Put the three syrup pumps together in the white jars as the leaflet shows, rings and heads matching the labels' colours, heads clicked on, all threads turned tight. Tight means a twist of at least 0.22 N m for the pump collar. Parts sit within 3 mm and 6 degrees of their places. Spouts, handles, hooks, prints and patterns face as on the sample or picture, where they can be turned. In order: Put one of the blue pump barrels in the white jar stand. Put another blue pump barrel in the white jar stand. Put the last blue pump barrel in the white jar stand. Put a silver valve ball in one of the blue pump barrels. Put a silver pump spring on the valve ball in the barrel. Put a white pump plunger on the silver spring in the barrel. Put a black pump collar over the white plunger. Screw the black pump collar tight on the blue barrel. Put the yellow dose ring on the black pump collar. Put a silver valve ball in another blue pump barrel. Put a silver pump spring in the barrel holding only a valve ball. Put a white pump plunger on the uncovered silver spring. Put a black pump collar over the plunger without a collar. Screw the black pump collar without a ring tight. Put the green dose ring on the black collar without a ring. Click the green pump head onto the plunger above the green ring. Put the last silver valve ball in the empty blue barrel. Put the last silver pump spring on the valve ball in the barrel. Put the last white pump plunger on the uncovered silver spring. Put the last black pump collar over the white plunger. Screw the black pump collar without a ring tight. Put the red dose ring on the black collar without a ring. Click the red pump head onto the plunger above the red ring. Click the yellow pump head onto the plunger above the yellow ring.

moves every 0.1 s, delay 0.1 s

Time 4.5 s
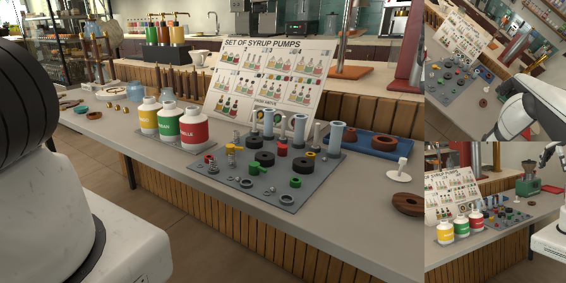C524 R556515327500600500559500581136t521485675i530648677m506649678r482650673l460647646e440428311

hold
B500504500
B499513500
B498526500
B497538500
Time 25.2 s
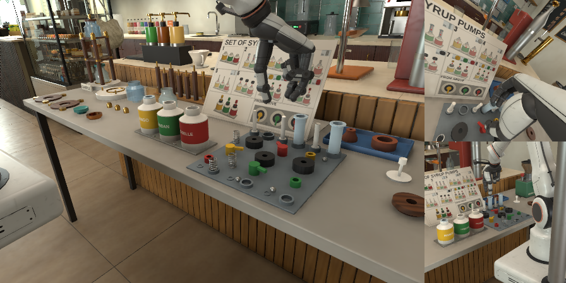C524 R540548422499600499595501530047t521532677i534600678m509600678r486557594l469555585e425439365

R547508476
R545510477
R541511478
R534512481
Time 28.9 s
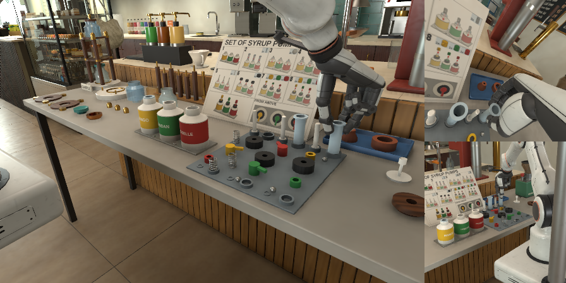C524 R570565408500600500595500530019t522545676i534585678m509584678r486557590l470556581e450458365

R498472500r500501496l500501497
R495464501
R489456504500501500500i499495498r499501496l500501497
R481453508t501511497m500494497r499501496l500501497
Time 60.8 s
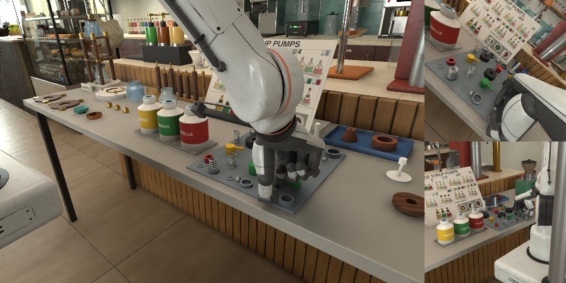C524 R525586371499600500555500583005t525547654i525587656m509561605r486557594l470556585e440446343

R500500501t500498500i501495500
hold
Ri500495500
R499500500i500495500
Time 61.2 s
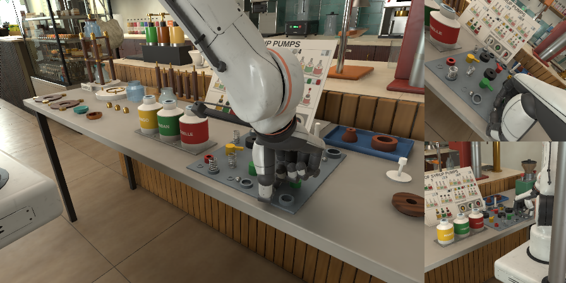C524 R525586371499600500555500583003t525547654i526581657m509561605r486557594l470556585e440446343

Ri500495500
Rt500501501i500498500
Rt500504500i500498499m500501498r500500498l500500498
Rm500500496r500500496l500500496
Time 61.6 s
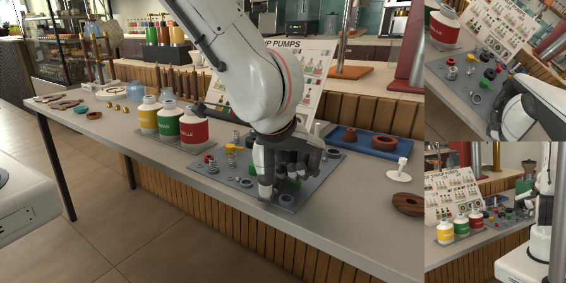C524 R525586371499600500555500583001t525547654i526577657m509561605r486557594l470556585e440446343

Rm500500495r500500496
Rt500503499m500500496r500500496l500501497
Rm500500496r500501497l500501497
Rt500503500i500499500
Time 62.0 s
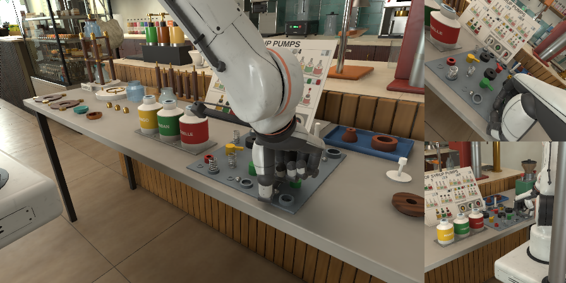C524 R525586371499600500555500583000t525549654i527575656m509562600r486557589l470556581e440446343

Rt500502500m500500498r499501498
Ri500499500
Rt500502500i500499500
Ri500499500
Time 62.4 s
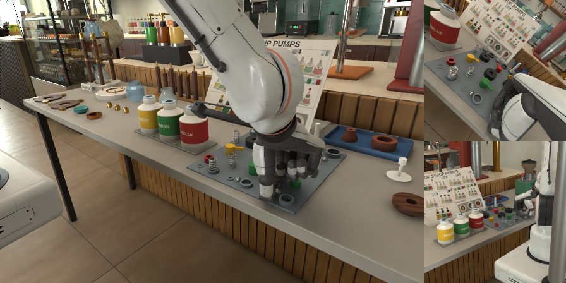C524 R525586371499600500555500583000t525552654i527574656m509562597r486558586l469557578e440447343

R499497500t500501500
R499492500t500498501i499505501m500500503r500500502l501499502
R500486499t500494501i499511501m500502505r500499506l501498504
R502481498t500493501i498513501m499502505r500499507l501498504
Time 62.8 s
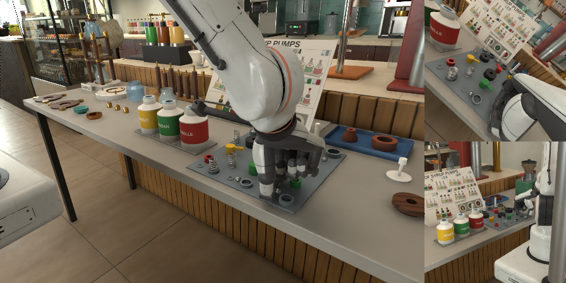C524 R525585371499600500555500583000t525553654i527574656m509562597r486558586l469557578e440446343

R504481497i499509500m499500503r500500503l500500503
R505487496499500500500m500500502r500500502l500500502
R504493496m500499502
Rm500499502
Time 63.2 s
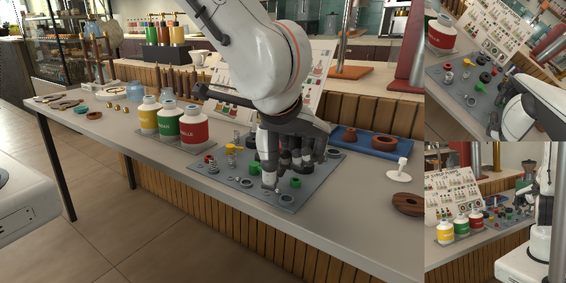C524 R527578370500600500555500583008t524546655i525587657m509563603r486557593l469555583e437444343

R500499499m500499502
hold
hold
R499498500500505500500
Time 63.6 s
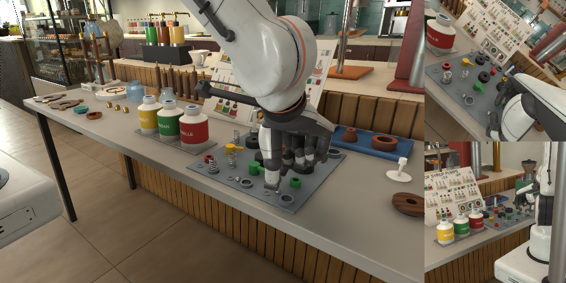C524 R527577369499600500555501583008t524545655i525588657m509562605r486557594l469555584e437444343

R499498501500511500500
R498498501500518500500
R498499500500524499500
R498498500500527499500
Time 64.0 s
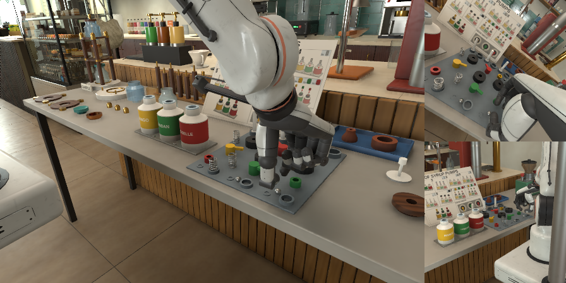C524 R527577369499600500571501570008t524545655i525588657m509562605r486557594l469555584e434442344

R497499499499529499500
R498499500499530499500
R498499500499528500500
R499499500499520500500
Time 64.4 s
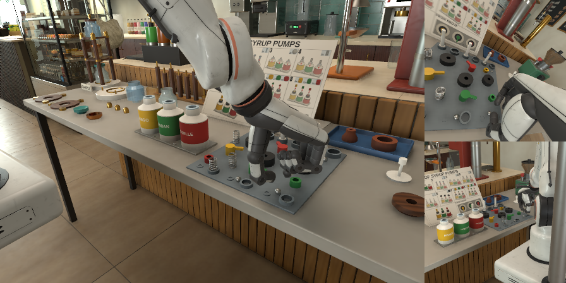C524 R527577369499600501594500533008t524546655i525588657m509562605r486557594l469555584e427438348

R499499500499512499500
R500499501499507499500
R500500500499506499500
R499501500499507500500
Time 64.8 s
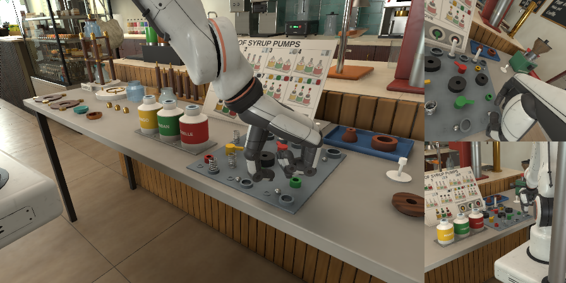C524 R527577369500600500599500515008t524546655i525588657m509562605r486557594l469555584e425437350

R498500500500507500500
R498499500500507501500
R499499500499508501500
R499500500499509501500
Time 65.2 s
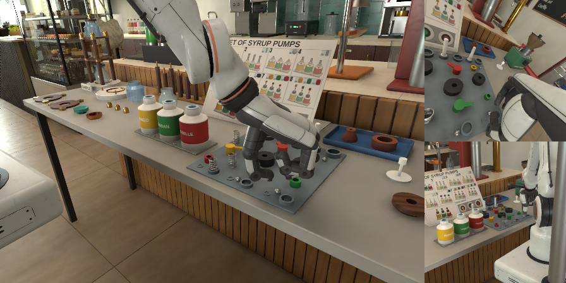C524 R526577369500600500600500503008t524545655i525588657m509562605r486557594l469555584e424437351

R499500500500506500500
hold
hold
R500500500499500500500
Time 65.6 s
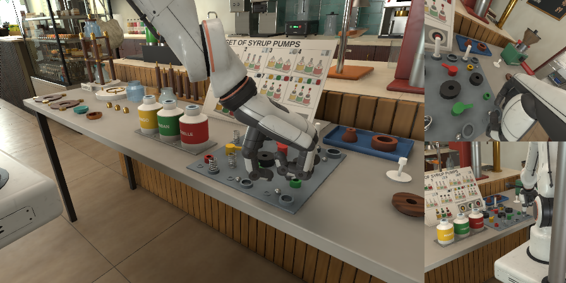C524 R526577369500600500600500496008t524546655i525588657m509562605r486557594l469555584e424437352

hold
hold
hold
R499500500
R499503500
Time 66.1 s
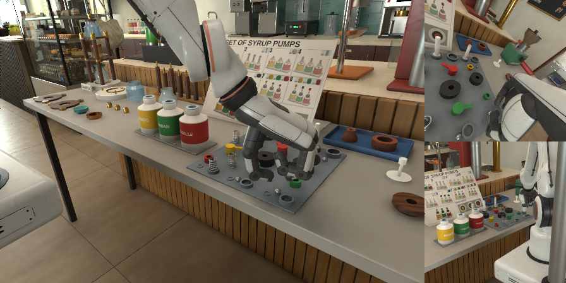C524 R527577369500600499600500496008t524546655i525588657m509562605r486557594l469555584e425437353

R499505500
R499505500501500500500
R499504500
R499504499
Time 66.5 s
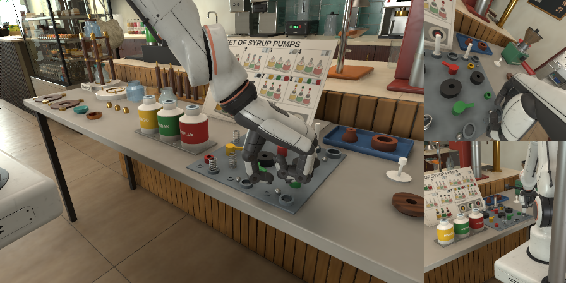C524 R526579369500600500600500496008t524546655i525588657m509562605r486557594l469555584e426438353

R500504499
R500504500
R500504500
R499504500
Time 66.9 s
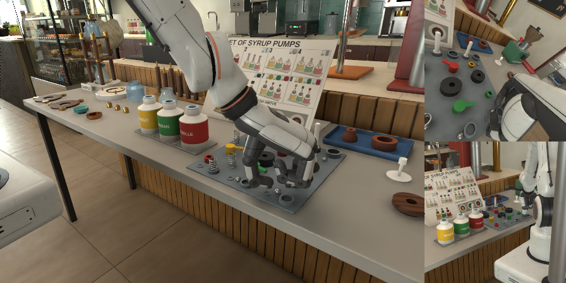C524 R527582369500600500600500496008t524546655i525588657m509562605r486557594l469555584e428438353

R499504500
R499504500
R499504500
R500504500
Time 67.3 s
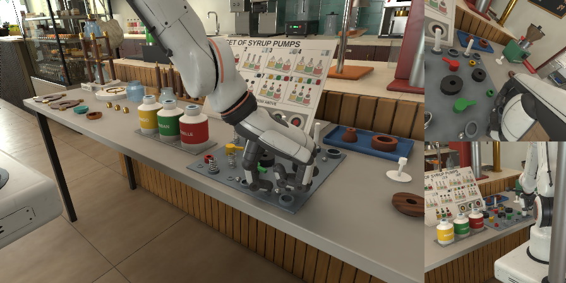C524 R526584369500600500600500496008t524546655i525588657m509562605r486557594l469555584e429439353

R500504500
R499504500
R499504500
R499499500
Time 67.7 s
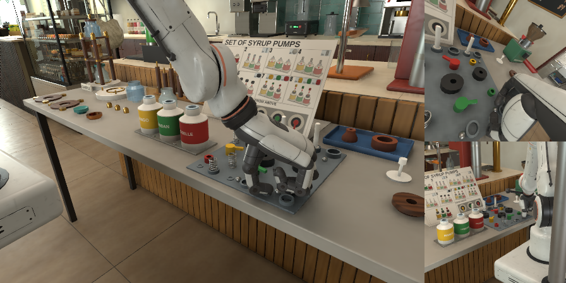C524 R527586369500600500600500496007t524546654i525588657m509562605r486557594l469555584e431440353

hold
hold
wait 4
R499500500t500502500i500497500
Rt500505500i500495500
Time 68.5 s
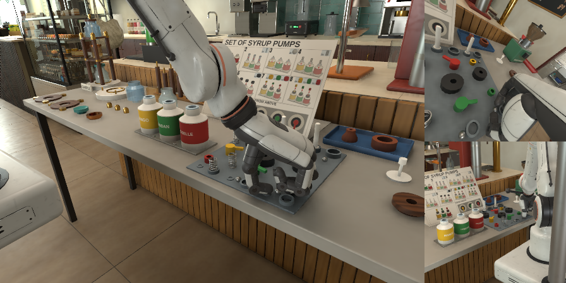C524 R527586369500600500600500496008t525546654i525588657m509562605r486557594l469555584e430440353

Ri500495500
R500500500i501495500
Rt500502500i501495500
Rt500502500i501495500
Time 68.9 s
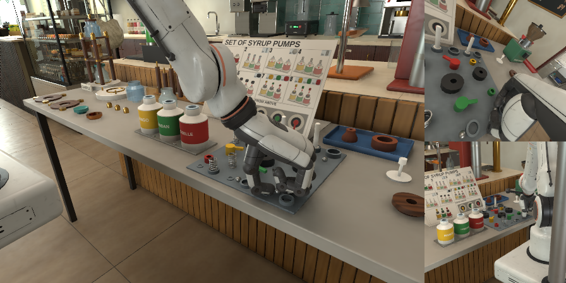C524 R526586369500600500600500496000t525550654i526582657m509562605r486557594l469555584e430440353

Rt500498500i500499499
Rt500500499i500499498m500500498r500500498l501501499
Ri500499499m500500496r500500496l501501497
Rt500502500i500498500m500500495r500500496l501501496
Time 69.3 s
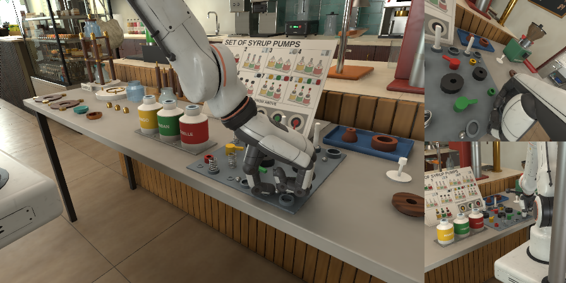C524 R527586369500600500600500496000t525550654i526580656m509562605r486557593l470555584e431440353

Rm500500495r500501496
Rm500500496r500501497l500501497
Ri500498499r500501497
Rr500501498
